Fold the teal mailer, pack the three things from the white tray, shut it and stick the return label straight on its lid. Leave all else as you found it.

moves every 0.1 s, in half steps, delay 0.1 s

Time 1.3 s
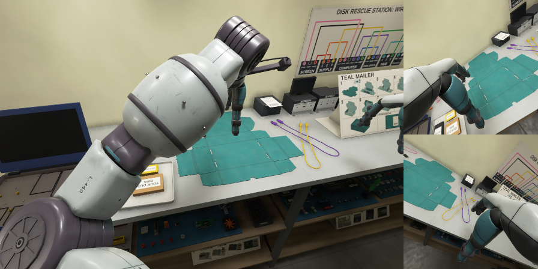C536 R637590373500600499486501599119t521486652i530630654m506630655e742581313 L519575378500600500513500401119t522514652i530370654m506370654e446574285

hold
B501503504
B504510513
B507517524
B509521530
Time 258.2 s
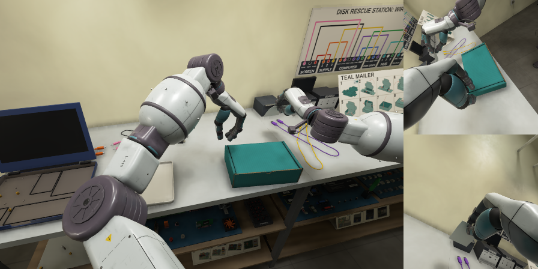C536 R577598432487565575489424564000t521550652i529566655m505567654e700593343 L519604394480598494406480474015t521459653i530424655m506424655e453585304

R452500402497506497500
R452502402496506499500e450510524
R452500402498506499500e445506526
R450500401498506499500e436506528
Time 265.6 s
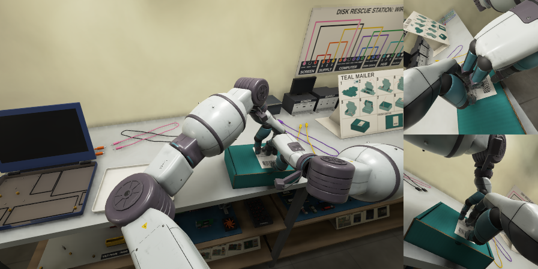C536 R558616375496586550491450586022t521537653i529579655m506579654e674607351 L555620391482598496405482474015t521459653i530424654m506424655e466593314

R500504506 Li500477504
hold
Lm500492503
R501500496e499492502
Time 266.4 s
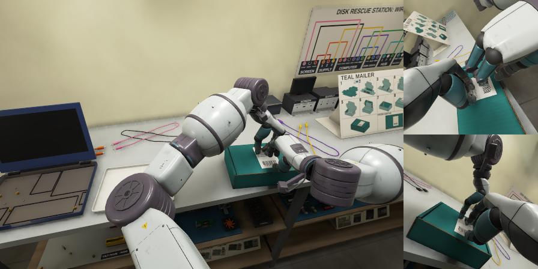C536 R559615371495586550491449586022t521537653i529579655m506579654e674606352 L555620391482598495405482473015t521459653i530424655m506424655e466594314

R573444491492500500500e564466486
R589448514486500498500e586466474 L499530502
R595458532478500496500e597468464 L499516502
R598464543472500496500e601468455 L499498496i501477503
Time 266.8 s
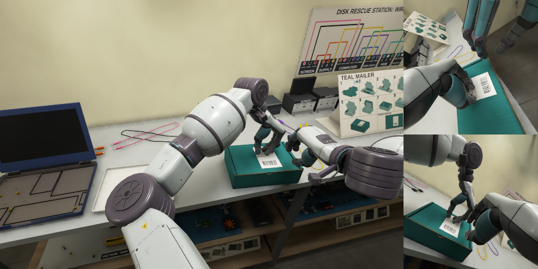C536 R573603367495588547491453588022t521537653i529579655m506579654e686600349 L554620391482598495405481474016t521459653i529424655m506422655e466593314

R597464545471502498500e594468453 L502480486499498504500m500497501
R598464543473502499500e590468450 L504478464i501486501m500502499
R597464539474500497500e580470451 L506486441i500508499m500506498
R586466534476498498500e566474456 L505502437i500519497m500506498
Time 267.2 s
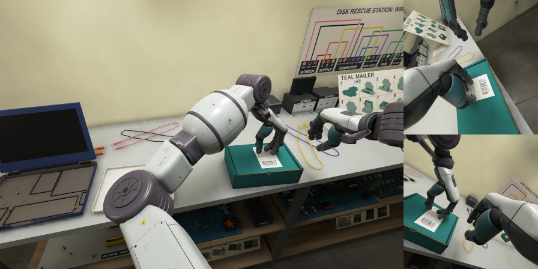C536 R593597375497596529490471595022t521537653i529579655m506579654e705594339 L555617388481598494406480473029t521460653i530402658m506418657e465591313

R571472530480500499500e549478466 L503520451500500500500i499519497
R546484523486500498500 L501536473i500512497
R520494512 L501546490i500505499e492516490
L500534500
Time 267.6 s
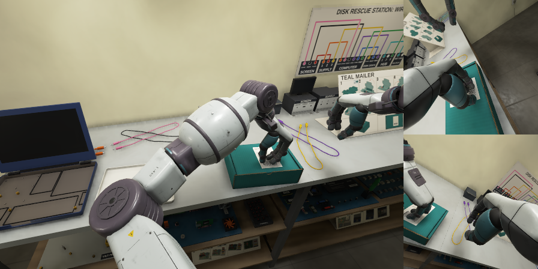C536 R608591381498599514489485598022t521537653i529579655m506579654e716589332 L556620378480598495406479473016t521460653i530422655m506424655e460594309

hold
L494506500i500496502
L493480502i500495502m500497501
L492470523i500495502m500497501
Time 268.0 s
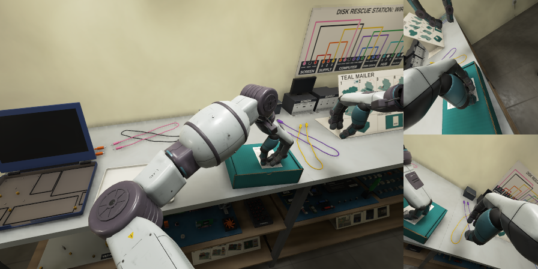C536 R609591381499599514489486598022t521537653i529579655m506579654e717589332 L556621378481598495406480473013t521459653i530427654m506426654e459594308

L495470550i500498500m500499500
L495486571i500500499
L492498581i500501499m500501500e537486531
L492514566i500501500e527490522
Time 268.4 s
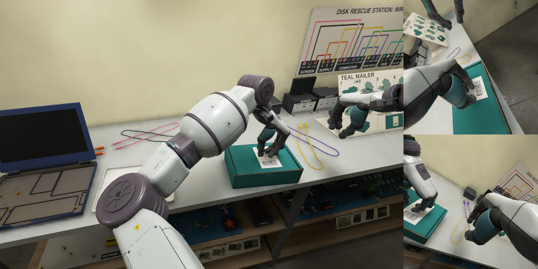C536 R608590381499599514489486598022t521537653i529579655m506579654e716589332 L555616386481598494406480473016t521459653i530423655m506424654e464591312

L495530542e516506511
L499538518
L498538506
R500502500 L498532501
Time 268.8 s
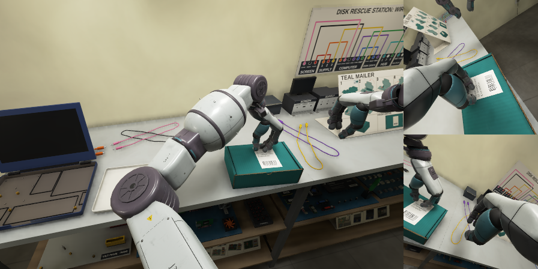C536 R608591381499599514489486598022t521537653i529579655m506579654e716589332 L554620396481598494406480473013t521459653i530426654m506425654e468591316

Li500496501
Li500494502m500496501
Li500493503m500495502
Li500491503m500494503
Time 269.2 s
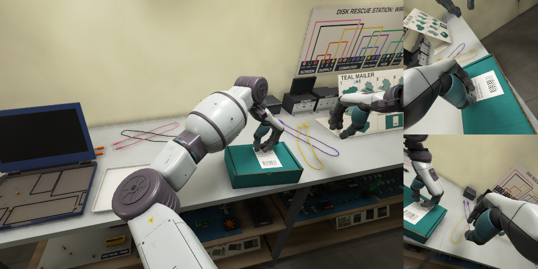C536 R609591381499599514489486598022t521537653i529579655m506579654e716589332 L555621396482598495406481473010t521459653i530429652m506428653e469592316

Li500491503
L492528500i500490503m499494503
Li500489503m499494503
Li501488504m499493503
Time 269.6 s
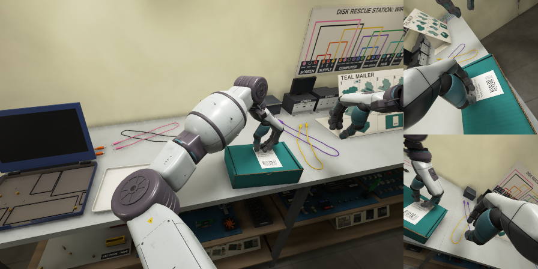C536 R609591380499599514489486598022t521537653i529579655m506579654e716589332 L555620396482598495406481473012t521459653i529428653m506426653e468592316

R497502503 Li501488504
Li501487504
Lm500494503
Li501487503m500494503
Li501486503
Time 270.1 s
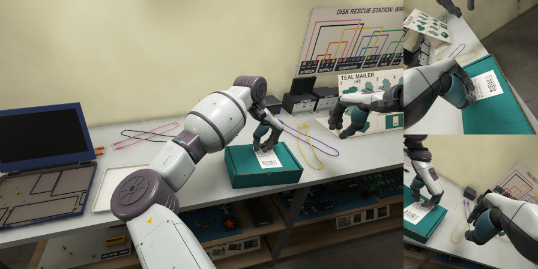C536 R608590380499599514489486598022t521537653i529579655m506579654e716589332 L554620396482598495406481473013t521459653i530427654m506425654e468592315

Rt500497500i500502500m500502500 L496522501t500503500i501483503m500491503
Rt500494500i500506500m500506500 L496494501t500506500i501478503m500487503
R499502504t500491500i500509500m500509500 L492462498499498502500t500509500i501474502m500483502
Rt500489500i500511500m500511500 L484424491500492500500t501511500i500474500m500481501e485458494
Rt500489500i500511500m500511500 L467404478502484499500t501511500i499493498m500492498e466452480
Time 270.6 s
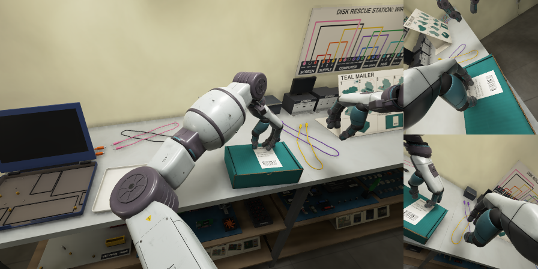C536 R608591381499599514489486598036t521530653i529586655m506586654e716589332 L553616396481598494406480472039t521466653i531404656m506410656e468591316

Rt500488500i500511500m500511500 L444414462505474495500t500511500i499502499m500496498e439464456
L426438451506466491500t500511500i500503499m500497498
L417448448505462489500t500509500
L419454449505462489500i500499500
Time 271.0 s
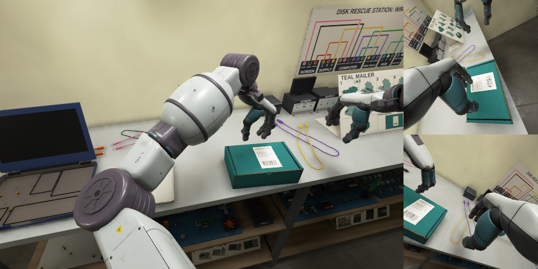C536 R608591381499599514489486598060t521517653i530598655m506599654e716589332 L541599388486599495413486453057t521480653i530402655m506402654e457583308

L421454449505462489500
L421454447506462491500e427486412
L419454447505462491500e432482409
L423454450505464491500
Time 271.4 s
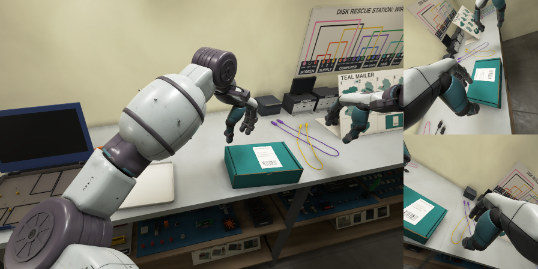C536 R608591381499599514489486598062t521517653i530599655m506599654e716589332 L525590377494600497428494430062t521483653i530401655m506401654e441582290

L433462457505468491500
L449474465504476495500
L474486482
L493496496500496500500
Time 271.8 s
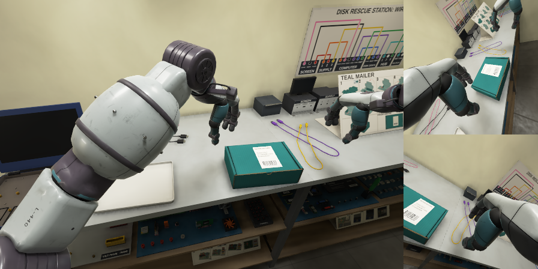C536 R608591381499599514489486598062t521517653i530599655m506599654e716589332 L513582369500600500444500417062t521483653i530401655m506401654e430580274

L501500502
hold
hold
hold
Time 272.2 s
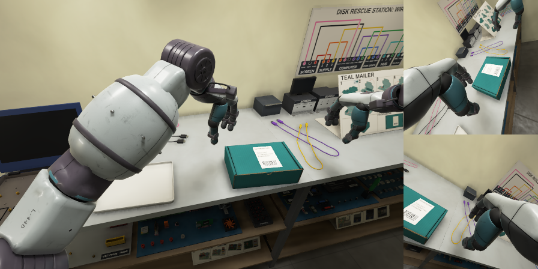C536 R608591381499599514489486598062t521517653i530599655m506599654e716589332 L513582369500600500445500417062t521483653i530401655m506401654e430580273

R501498498
R501498496 L501498498
R501498496
hold
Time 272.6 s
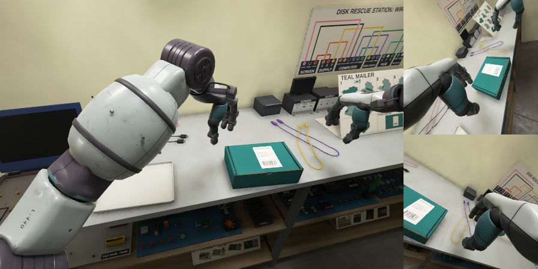C536 R608590380499599514489486598062t521517653i530599655m506599654e716589332 L513582369500600500445500417062t521483653i530401655m506401654e430580273

hold
hold
hold
hold
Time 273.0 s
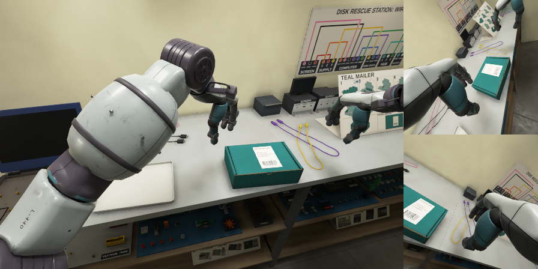C536 R608590380499599514489486598062t521517653i530599655m506599654e716589332 L513582368500600500445500417062t521483653i530401655m506401654e430579273

hold
hold
hold
hold
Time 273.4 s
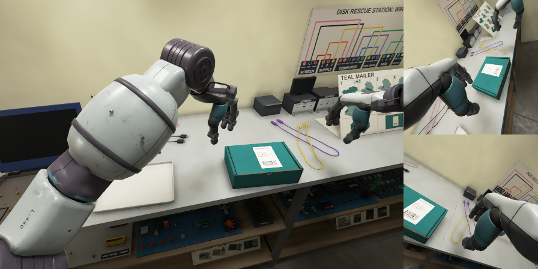C536 R608590380499599514489486598062t521517653i530599655m506599654e716589332 L513582368500600500445500417062t521483653i530401655m506401654e430579273

done
